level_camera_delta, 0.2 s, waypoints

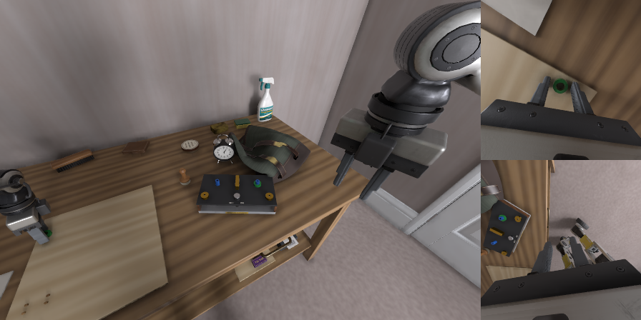R 199 229 203, 0 100 0, 71 0 -71, 34. L -611 512 257, -12 98 -13, -70 0 72, 41. Base. Head 6 40. Camera 1314, 0 64 77, 100 0 0

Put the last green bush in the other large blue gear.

R500500500 L500500500500500500480 B500500500
